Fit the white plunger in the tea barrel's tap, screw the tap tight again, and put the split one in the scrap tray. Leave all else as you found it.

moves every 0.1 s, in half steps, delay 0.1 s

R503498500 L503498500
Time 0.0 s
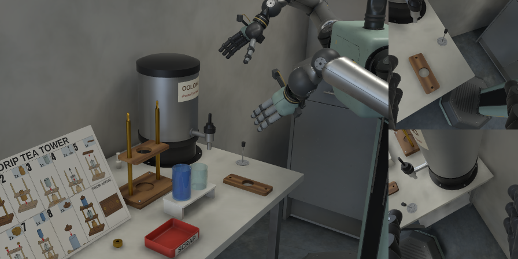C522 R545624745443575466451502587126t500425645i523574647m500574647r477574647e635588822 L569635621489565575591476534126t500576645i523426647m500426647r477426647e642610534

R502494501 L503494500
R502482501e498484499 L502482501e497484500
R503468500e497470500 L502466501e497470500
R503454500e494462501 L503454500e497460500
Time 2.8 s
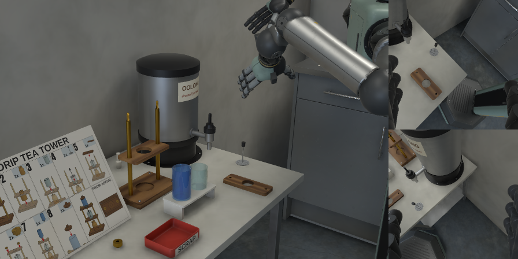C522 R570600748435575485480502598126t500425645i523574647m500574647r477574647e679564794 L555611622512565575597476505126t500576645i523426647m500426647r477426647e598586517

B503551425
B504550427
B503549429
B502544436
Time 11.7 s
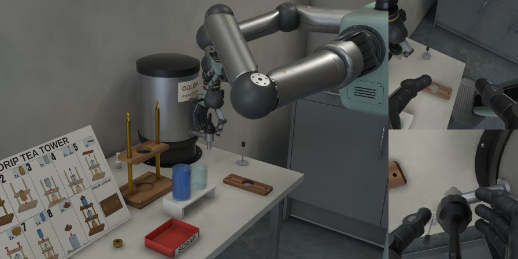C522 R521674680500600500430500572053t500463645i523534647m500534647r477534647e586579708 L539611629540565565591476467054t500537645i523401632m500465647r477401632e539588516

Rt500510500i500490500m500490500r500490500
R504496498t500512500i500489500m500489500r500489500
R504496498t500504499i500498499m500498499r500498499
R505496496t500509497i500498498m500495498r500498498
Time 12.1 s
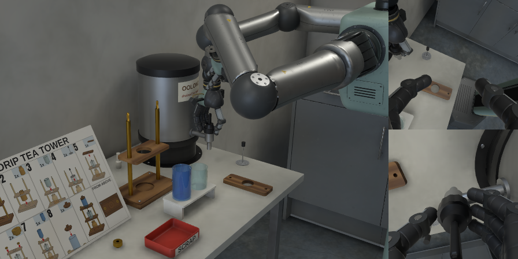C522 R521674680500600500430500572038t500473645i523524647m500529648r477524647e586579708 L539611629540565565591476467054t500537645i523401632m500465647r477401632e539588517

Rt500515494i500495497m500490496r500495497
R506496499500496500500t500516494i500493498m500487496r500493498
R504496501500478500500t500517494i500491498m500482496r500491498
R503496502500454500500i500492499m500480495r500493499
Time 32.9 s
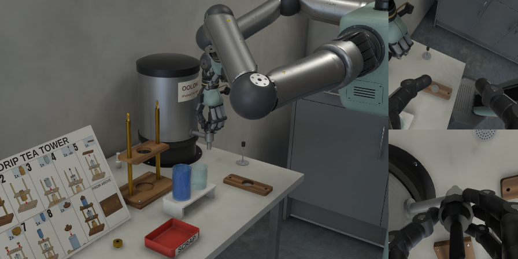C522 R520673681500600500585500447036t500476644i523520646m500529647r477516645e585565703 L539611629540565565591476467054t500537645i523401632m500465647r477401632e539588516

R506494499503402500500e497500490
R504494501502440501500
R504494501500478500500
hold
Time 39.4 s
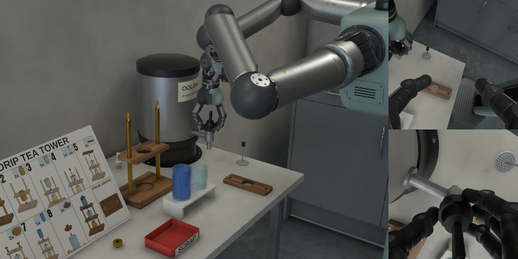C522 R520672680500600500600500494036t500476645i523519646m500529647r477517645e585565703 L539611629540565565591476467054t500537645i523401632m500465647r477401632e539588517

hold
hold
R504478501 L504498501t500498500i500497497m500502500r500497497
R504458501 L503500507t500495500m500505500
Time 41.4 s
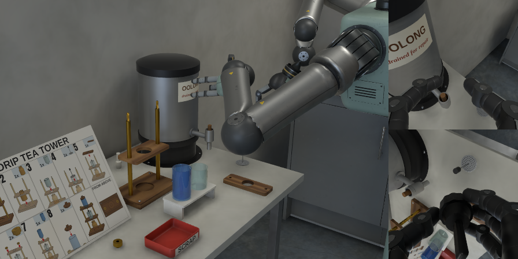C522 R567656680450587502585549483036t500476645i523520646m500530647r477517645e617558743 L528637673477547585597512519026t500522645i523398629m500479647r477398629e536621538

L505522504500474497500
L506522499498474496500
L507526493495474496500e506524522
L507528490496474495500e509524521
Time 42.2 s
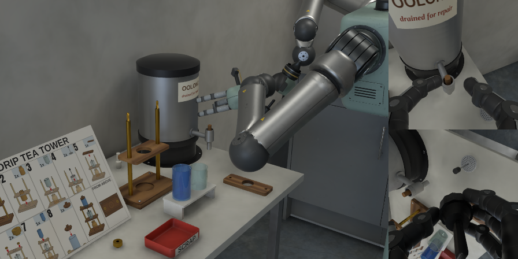C522 R567656681450587502585549483036t500476645i523520646m500530647r477516645e617558743 L530650671451554568583507555026t500522645i523398629m500479647r477398629e544637547

L473544530501482491500e519532528
L469538537503488492500e515526531
L472526532504492495500e517526527
L481516523504496498500e518522520
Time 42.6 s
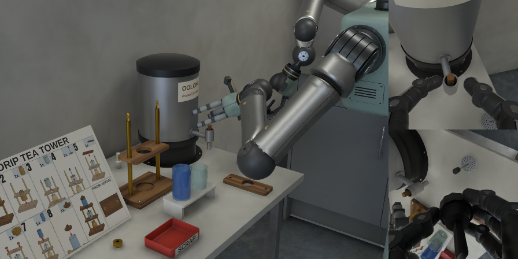C522 R567656681450587502585549483036t500476645i523520646m500530647r477516645e617558743 L523659677447558562577501564026t500522645i523398629m500479647r477398629e548644554

L492506511503498500500e510512510
L498500503e504504505
hold
hold
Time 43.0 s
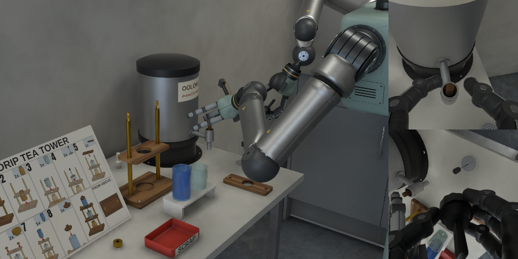C522 R567656681450587502585549483036t500476645i523520646m500530647r477516645e617558743 L521661680447558562576500565026t500522645i523398629m500479647r477398629e550645555

hold
hold
R501498498 L506496499
hold
hold
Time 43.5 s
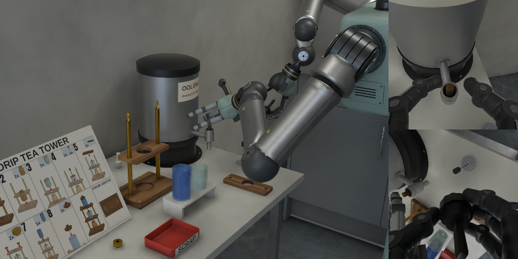C522 R567656681450587502585549483036t500476645i523520646m500530647r477516645e617558743 L522661680447557562576500565026t500522645i523398629m500479647r477398629e550645555

R501500498
hold
hold
L499514502
L492530504
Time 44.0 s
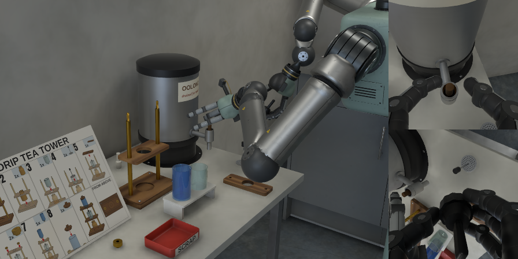C522 R567656680450587502585549483036t500476645i523520646m500530647r477516645e617559743 L521662680447557562576500565026t500522645i523398629m500479647r477398629e549645555

L493534503
L496530502
L499524502
L500518500e494496501
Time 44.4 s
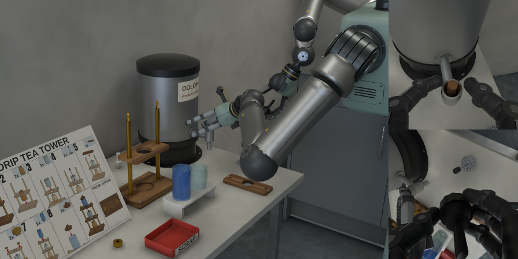C522 R567656680450587502585549483036t500476645i523520646m500530647r477516645e617559743 L520669681447557562576500565026t500522645i523398629m500479647r477398629e549644554

hold
hold
hold
Rt500510497m500484496 L503502500t500499500m500502500
Lt500495500m500506500
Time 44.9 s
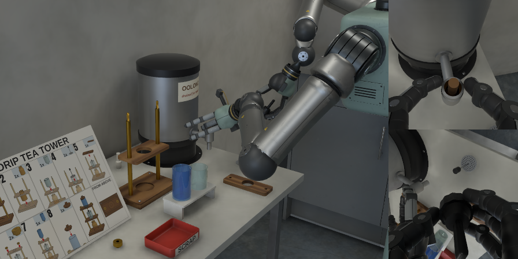C522 R567656680450587502585549483036t500476645i523520646m500530647r477516645e617559743 L520670681447557562576500565026t500522645i523398629m500479647r477398629e548644554

hold
L504498498t500495500m500506500
Lt500495500m500506500
Lt500495500m500506500
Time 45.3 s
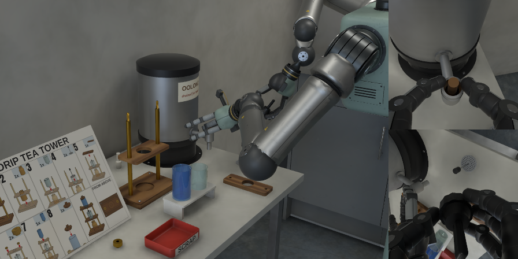C522 R567656680450587502585549483036t500476645i523520646m500529647r477516645e617559743 L520671680447557562576500565015t500518645i523398629m500485647r477398629e548644554

Lt500495500m500501499
Lt500495500
Lt500499500m500506498
L503496500t500496498i500502502m500513496r500502502
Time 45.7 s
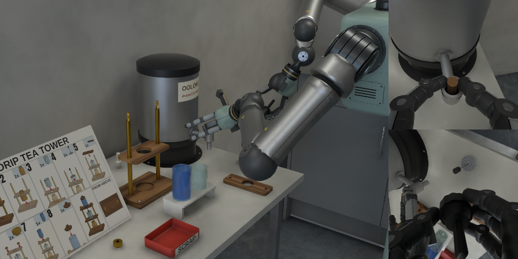C522 R567656680450587502585549483036t500476645i523520646m500529647r477516645e617559743 L520671680447557562576500565011t500513645i523398629m500485647r477398629e548644554

L501482498t500493496i500505504m500520492r500505504
L503464500i500506505m500517493r500506505
L503442502t500493497i500506505m500513495r500506505
L504430501t500496499i500506505m500507498r500506505e539538528
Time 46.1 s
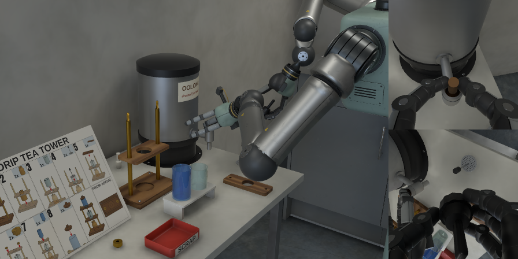C522 R567656680450587502585549483036t500476645i523520646m500529647r477516645e617559743 L520665680447557562576500565008t500514644i523402633m500489647r477402633e549645555

L511436491500502500500i500507505r500507505e566556528
L521454478500504500500t500496498i500507504m500508497r500507504e577556523
L532476466499506502500i500507504r500507504e563538498
L540502458499508502500i500506504r500506504e539514464
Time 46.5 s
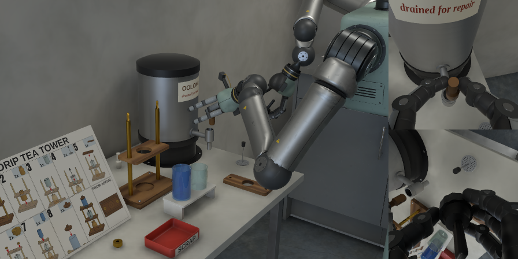C522 R567656681450587502585549483036t500476645i523520646m500529647r477516645e617559743 L523653678449557564577499563009t500514645i523410639m500488647r477410639e564656558

L545532458500508500500m500507497e499478420
L544562460500508500500i500503502r500503502e480456402
L533582467500508500500m500508497e490462419
L525594476i500502501r500502501e510484448
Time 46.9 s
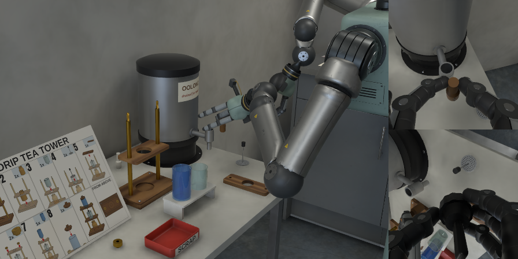C522 R567656680450587502585549483036t500476645i523520646m500529647r477516645e617558743 L531661670452558566581500559009t500514644i523415642m500488647r477415642e563651545

L514598488502502501500m500507497e523500475
L506596495m500508497e526510492
R503498500 L503582500m500507497e522512501
L503568500e515512506
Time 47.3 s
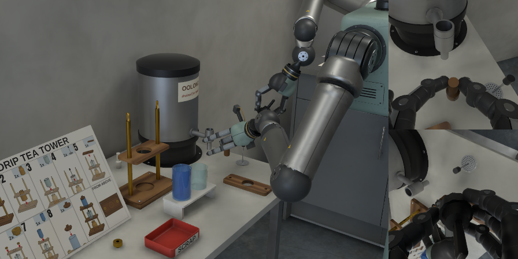C522 R567656680450587502585549483036t500476645i523520646m500529647r477516645e617559743 L535684667454557568582500557009t500514644i523416642m500488647r477416642e568651537

L503550500
L503536500
L502524501
L501516498
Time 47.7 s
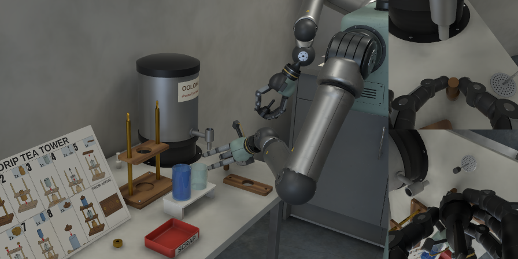C522 R567656680450587502585549483036t500476645i523520646m500529647r477516645e617558743 L535695667453557568582500557009t500514644i523416642m500488647r477416642e570652538

L501506498
hold
hold
Lt500498500m500504499
Lt500500501m500500501
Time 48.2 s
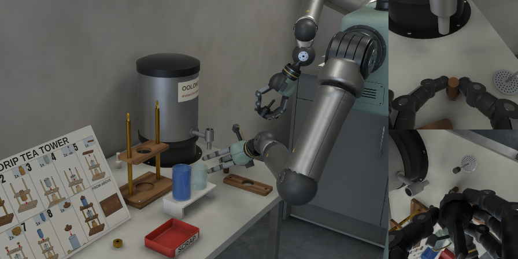C522 R567656680450587502585549483036t500476645i523520646m500529647r477516645e617559743 L535696667453557568582500557009t500514644i523416642m500488647r477416642e570652538

Lt500501500m500499500
hold
Lt500501499m500499499
Lt500502499
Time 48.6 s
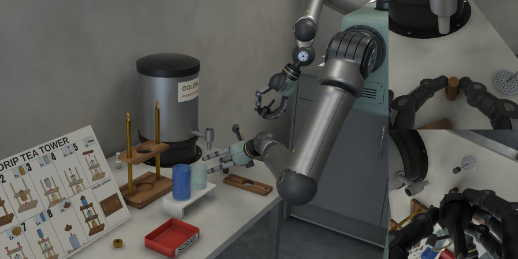C522 R567656680450587502585549483036t500476645i523520646m500529647r477516645e617559743 L535696667453557568582500557011t500515645i523416642m500486647r477416642e570652538

L502496501t500506500i500499499m500495500r500499499
L502492501t500508501i500490494m500492500r500490494
L498474499500498500500t500506501i500487492m500493500r500487492
L491452496i500486490m500496500r500486490
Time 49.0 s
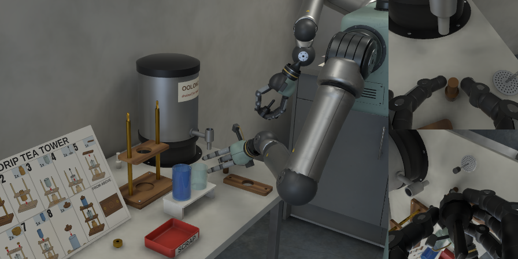C522 R567656680450587502585549483036t500476645i523520646m500529647r477516645e617559743 L535696667453557568582500557019t500520644i523414641m500483647r477414641e570652538

L475428494500494500500t500501500i500490492r500490492
L460414491502488501500i500493494r500493494e472484502
L449410488505484504500e472486505
L442412488508480506500e479492509
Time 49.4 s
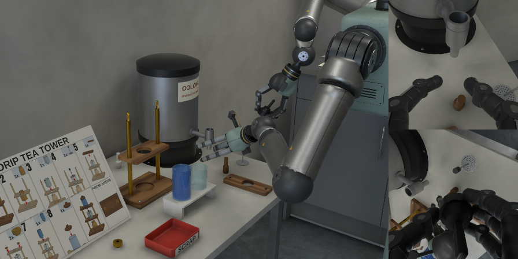C522 R567656680450587502585549483036t500476645i523520646m500529647r477516645e617558743 L527679665449556565578500562026t500523645i523399630m500479647r477399630e565649538

L442418488509478509500e483498517
L445424490509476511500e484502526
L447430491509476511500e483508537
L453438490509476511500e480510548
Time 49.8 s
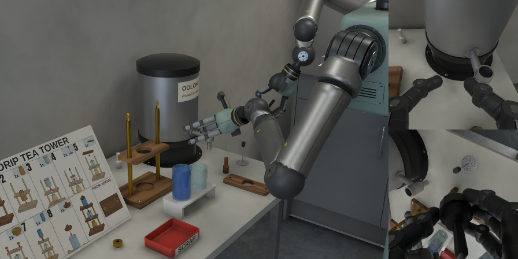C522 R567656680450587502585549483036t500476645i523520646m500529647r477516645e617558743 L514662663435548559567500574026t500523645i523398630m500479647r477398630e561649542

L454444492507474510500e478510558
L456446493506474509500e477510572
L456448493506474509500e479510581
L457450494503476510500e494518590
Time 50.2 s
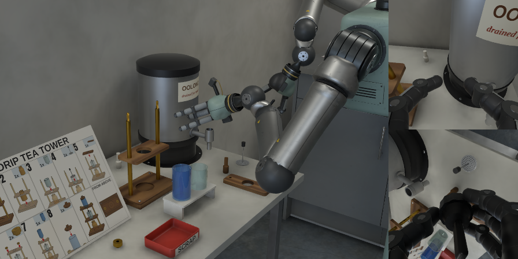C522 R567656680450587502585549483036t500476645i523520646m500529647r477516645e617558743 L504649661422540548553499585026t500523645i523398630m500479647r477398630e557651556

L456446493503474510500e518526602
L453446493503474507500e534528611
L446444493501474506500e541524618
L437442492500474503500e538514621
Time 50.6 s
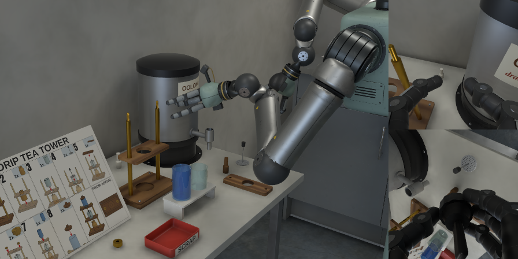C522 R567656680450587502585549483036t500476645i523520646m500529647r477516645e617558743 L493637659413535535537499593026t500523645i523398630m500479647r477398630e562656578

L421442493499480502500e529500610
L411448497499486502500e513488588
L404466507e487480552
L399482516
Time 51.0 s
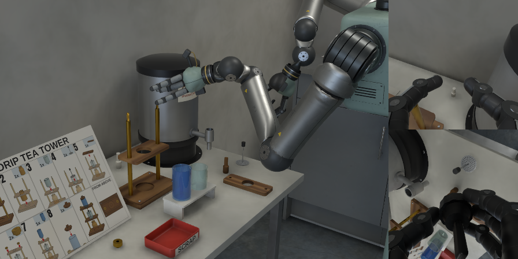C522 R567656681450587502585549483036t500476645i523520646m500529647r477516645e617558743 L475626659409535524525500597026t500523645i523398630m500479647r477398630e564654596

L399504523500498503500
L406526528
L421552531500500500500
L433572531501500498500
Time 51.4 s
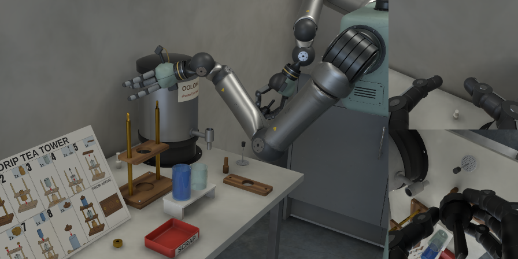C522 R567656680450587502585549483036t500476645i523520646m500529647r477516645e617558743 L454629664409535522523500597026t500523645i523398630m500479647r477398630e560651600

L451588527499500494500
L465598521497502490500e499492514
L474602518496502485500e495490514
L482602514497500480500e494488518
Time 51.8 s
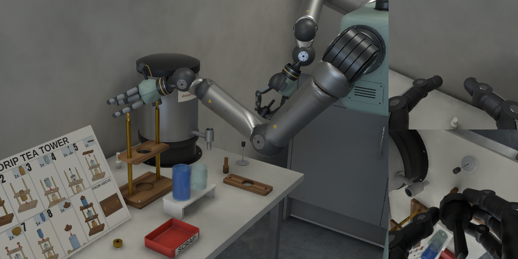C522 R567656681450587502585549483036t500476645i523520646m500529647r477516645e617558743 L444646669410539521523500597026t500523645i523398630m500479647r477398630e561650604

L487596511497500480500
L491588509497502483500
L495574506497502488500
L499566504497500490500
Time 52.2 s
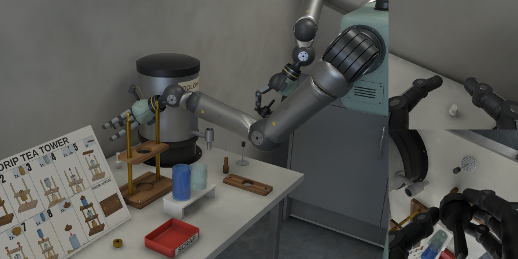C522 R567656681450587502585549483036t500476645i523520646m500529647r477516645e617558743 L440670672417553520523500597026t500523645i523398630m500479647r477398630e560647608

L500560503499500492500
L500558503499500494500
L500546500500500497500
L501532498
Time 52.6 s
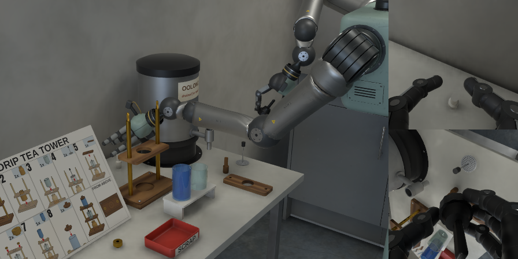C522 R567656680450587502585549483036t500476645i523520646m500529647r477516645e617558743 L440683673420557519523500597026t500523645i523398630m500479647r477398630e559645610

L501514498
L501502498
hold
L502498497
